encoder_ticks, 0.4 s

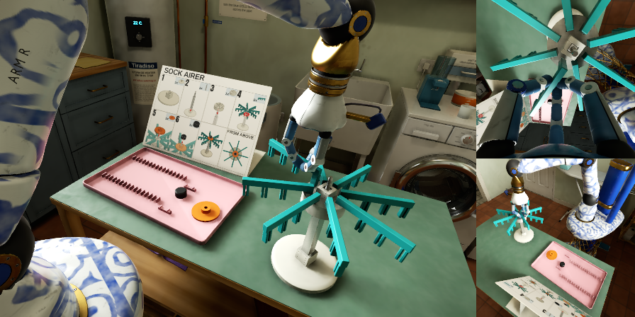R joints -18 27 -45 87 24 73 155, 535 -98 243, 5 6 -100, -100 8 -5, 4, tips 0 -14 146, 6 6 144, -6 6 144. Torso joints 520. Camera 128 -316 514, 61 60 -53, 73 -68 8
1842,2354,1541,3038,2319,2879,3806,4,0,-14,146,6,6,144,-6,6,144,520

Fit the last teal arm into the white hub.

1837,2356,1542,3050,2319,2864,3806,8,0,6,134,-13,-7,129,13,-8,128,520
